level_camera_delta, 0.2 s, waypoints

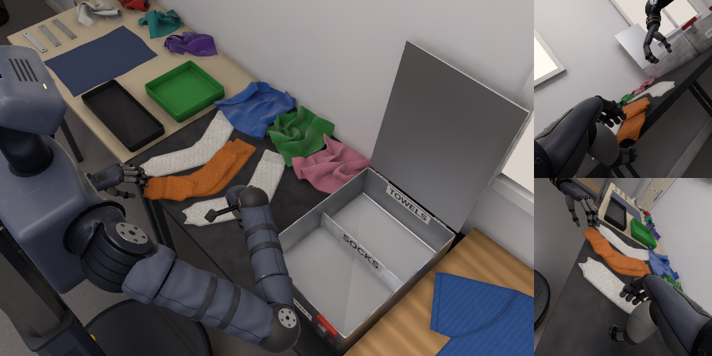R -96 1158 765, 0 100 0, -37 0 93, 53, tips 15 13 124, 21 81 125, 4 81 125, -12 81 122, -27 82 109. L -415 1243 920, 66 73 17, -71 68 -17, 50, tips 15 -14 124, 21 -79 125, 4 -79 125, -12 -80 122, -27 -82 109. Base. Camera 2062, -1 79 61, 100 1 0

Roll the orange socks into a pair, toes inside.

R500500500500500500499t500500500i500500500m500499500r500500499l500499500 L505512501503500487500t500500500r500500500l500500500 B500500500
